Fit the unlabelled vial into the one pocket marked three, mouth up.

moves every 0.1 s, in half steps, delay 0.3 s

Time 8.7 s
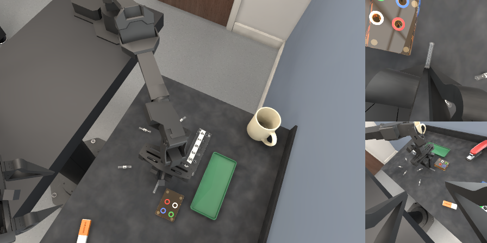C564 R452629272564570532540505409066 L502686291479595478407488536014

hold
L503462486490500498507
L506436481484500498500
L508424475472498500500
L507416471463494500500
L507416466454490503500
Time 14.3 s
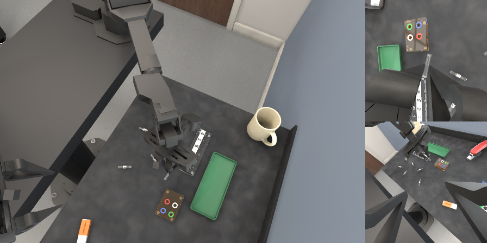C564 R452629272564570532540505409066 L510670294506594468423525558007

L536432517516520455500
L535436516517520457500
L534440518519518458500
L535444516519516458500
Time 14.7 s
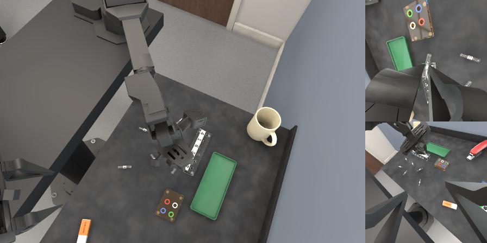C564 R452629272564570532540505409066 L515668298524594478437533570007

L532448517520516456500
L530456516523516458500
L527466517525516458500
L527476519529516460500
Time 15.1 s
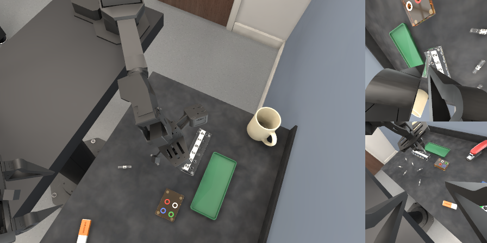C564 R452629272564570532540505409066 L521666302542590488452533581007

L528490522530514463500
L526498521532514463500
L525500519534514464500
L523502518533512466500
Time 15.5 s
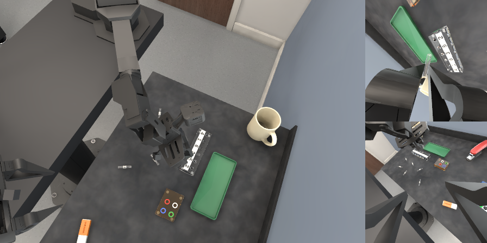C564 R452629272564570532540505409066 L525662305560580496466530589007

L521506517530512469500
L517510516525508476500
L516514513521506480500
L513516512516504487500
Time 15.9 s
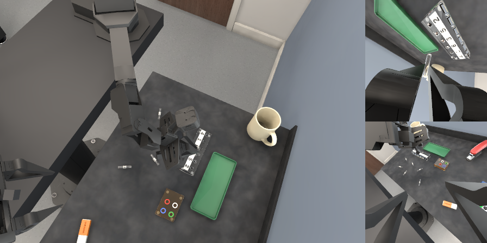C564 R452629272564570532540505409066 L529664308573568505477518596007

L510514508509502493500
L507506505
hold
L504494500501500498500
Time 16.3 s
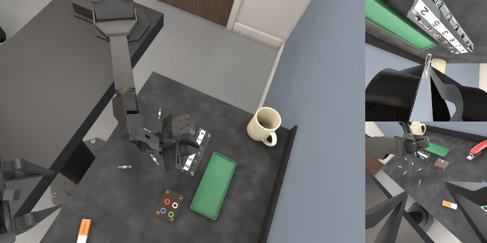C564 R452629272564570532540505409066 L532667311580559510482508598007

hold
hold
L507486494497500497500
L509488493495498496500
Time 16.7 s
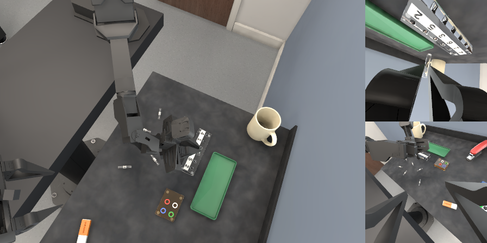C564 R452629272564570532540505409066 L532670311581558511482505598007

L509498495
L508506497497498497500
L506508500499500497500
L506508502
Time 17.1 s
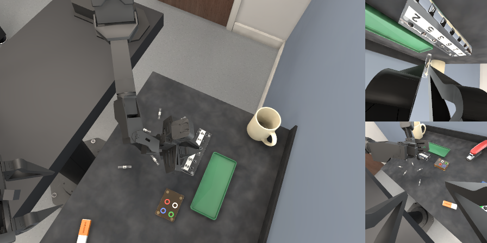C564 R452629272564570532540505409066 L532671311581558512483504598007

L506502502
L506500500
L507496499
hold
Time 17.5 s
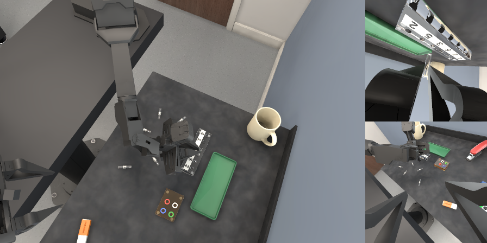C564 R452629272564570532540505409066 L532674312581558512482504598007

hold
hold
L508490497
L511492494
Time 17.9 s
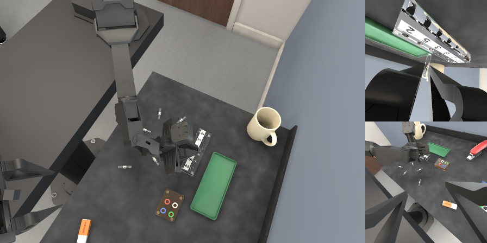C564 R452629272564570532540505409066 L532675312581558512482504598007

L511496494
L512498496
L510496496497500497500
L509496495499500497500
L506496496
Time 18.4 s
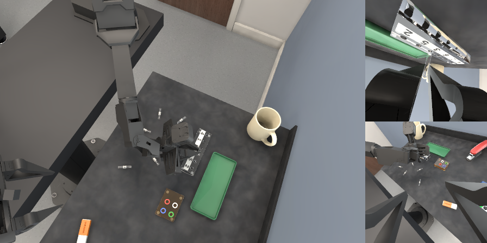C564 R452629272564570532540505409066 L533677312581558513482503598007

hold
hold
hold
L505492498
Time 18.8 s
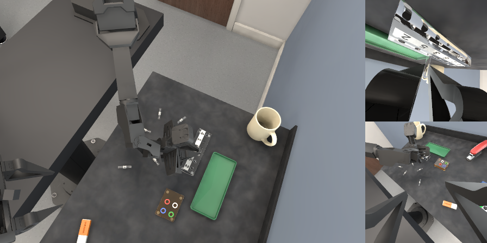C564 R452629272564570532540505409066 L533678312581557513483502598007

L505496498
L505498498
hold
hold
L504498500
hold
hold
L504500500
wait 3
L503502499
L503504499
hold
L502506501
hold
hold
L500498500
L499494502
L497494501
hold
L501494498
